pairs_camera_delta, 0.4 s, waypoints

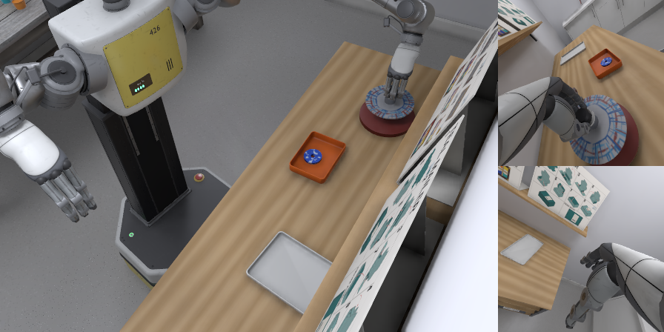R -329 40 879, 7 62 78, 73 51 -46, 104, tips 9 -10 133, 25 112 135, 7 113 135, -11 113 131. L 445 -236 1503, 8 63 78, 42 -73 55, 26, tips 15 -31 134, 25 -73 135, 6 -73 136, -11 -67 132. Base. Camera 1187, -7 -62 -78

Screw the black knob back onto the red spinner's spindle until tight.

R: position x=-1 y=+1 z=+0 | L: position x=+0 y=+1 z=-1 rotation rx=+2.8 ry=+16.3 rz=+22.2 grip=-15 thumb thumb_x=+2 thumb_y=-23 thumb_z=-8 index index_x=-2 index_y=+16 index_z=-5 middle middle_x=+0 middle_y=+8 middle_z=-3 ring ring_x=+0 ring_y=-1 ring_z=+0 | base forward=+0 left=+0 turn_left=+0.0
